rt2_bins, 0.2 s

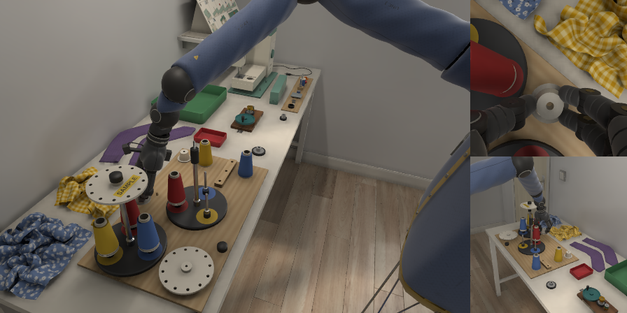R 858 235 840, 21 27 -94, 79 -61 0, 24, tips 0 -24 177, 15 21 178, -15 23 178. Base. Camera 223 684 1503, 45 -67 -58, -81 -58 4

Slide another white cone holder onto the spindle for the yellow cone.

0 102 133 158 128 129 117 240 128 128 128 128 128 128 128 128 128 128 128 128
